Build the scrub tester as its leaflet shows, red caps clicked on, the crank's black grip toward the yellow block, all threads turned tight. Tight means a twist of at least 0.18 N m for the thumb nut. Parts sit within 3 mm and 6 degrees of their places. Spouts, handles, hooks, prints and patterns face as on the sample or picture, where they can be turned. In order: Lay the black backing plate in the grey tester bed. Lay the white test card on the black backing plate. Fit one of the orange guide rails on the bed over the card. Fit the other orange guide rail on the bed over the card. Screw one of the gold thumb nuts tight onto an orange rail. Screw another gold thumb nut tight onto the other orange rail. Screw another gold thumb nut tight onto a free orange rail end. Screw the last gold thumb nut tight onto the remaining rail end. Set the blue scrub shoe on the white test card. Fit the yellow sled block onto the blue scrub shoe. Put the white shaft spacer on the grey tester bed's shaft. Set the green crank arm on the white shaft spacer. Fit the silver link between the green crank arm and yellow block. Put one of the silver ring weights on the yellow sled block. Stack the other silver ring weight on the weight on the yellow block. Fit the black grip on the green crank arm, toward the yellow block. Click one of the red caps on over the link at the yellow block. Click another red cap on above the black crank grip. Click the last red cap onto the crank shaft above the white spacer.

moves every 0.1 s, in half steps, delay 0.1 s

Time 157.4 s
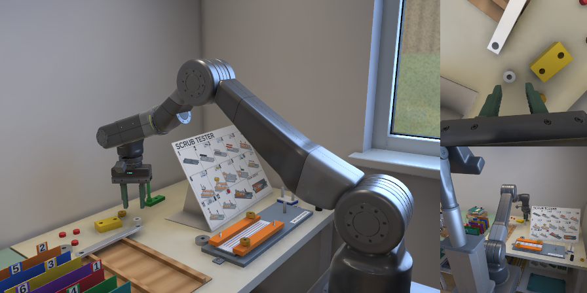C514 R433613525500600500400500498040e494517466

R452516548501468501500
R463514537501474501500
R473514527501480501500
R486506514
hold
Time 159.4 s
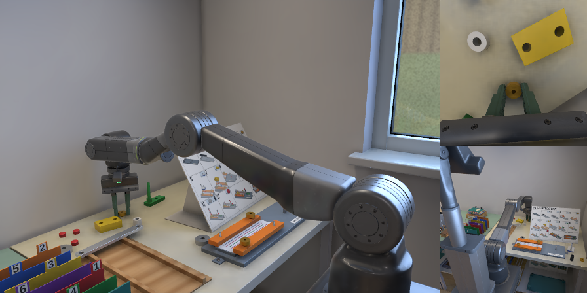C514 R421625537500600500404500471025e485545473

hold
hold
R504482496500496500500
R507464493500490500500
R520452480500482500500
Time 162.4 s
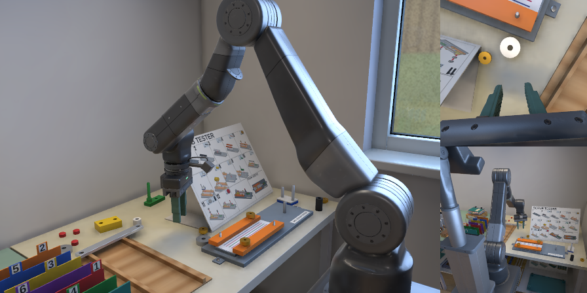C514 R473610495501600501480501402037e517484448

R516506507504468496500
R516508507504466496500
R514508509504466496500
R514508509503468494500
R516508507503468494500
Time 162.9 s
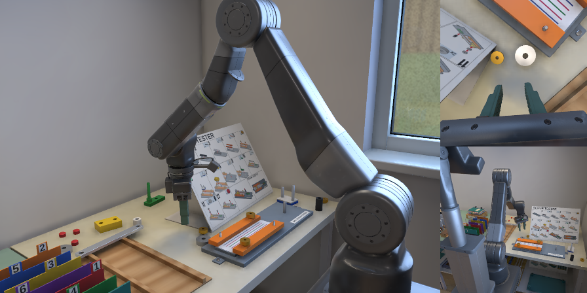C514 R476612497504600506511505401037e516485448

R516508507504466496500
R516506507504466496500
R514506509503466494500
R514508509501466493500
R514508509501468493500
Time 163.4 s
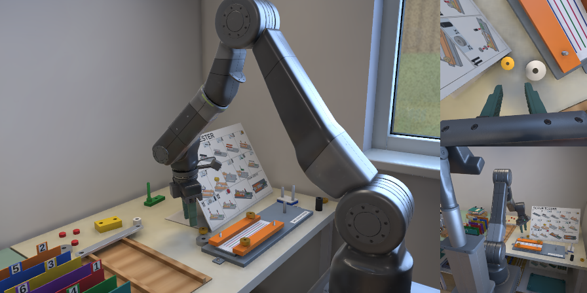C514 R480614500506599510542506410037e516485449

R516506507503468494500
R516506507503466494500
R514506509501466493500
R513508507501466493500
R513508507501468493500
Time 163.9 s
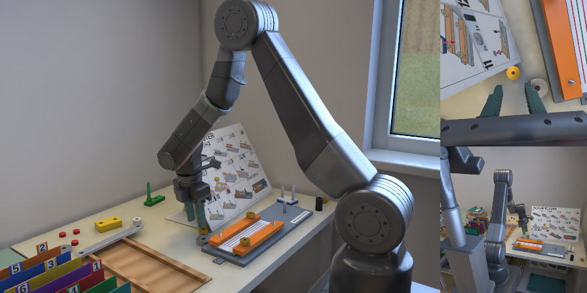C514 R484616502509599514569504427037e515486451

R514506506501472493500
R511506506501476493500
R510504504501482496500
R506502503501490499500
hold
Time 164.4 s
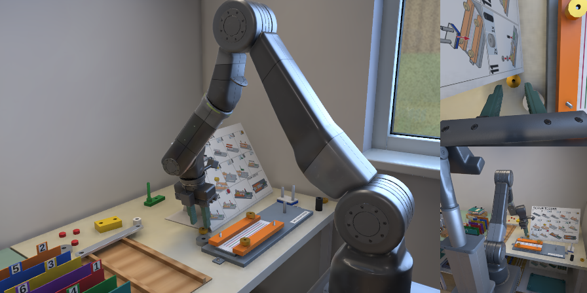C514 R486618504511598517583500445037e515487452

hold
R507512504
R511526511
R508530511
R504524504
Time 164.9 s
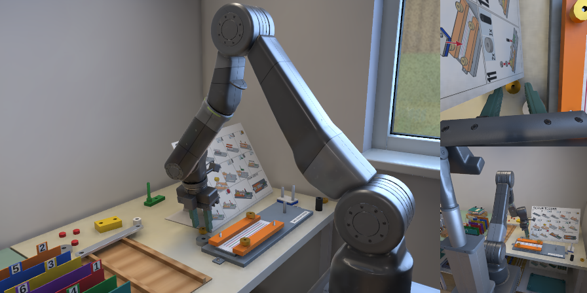C514 R488622506511598517584500445037e514489454

R501514499
hold
hold
R501498499500500500463
hold
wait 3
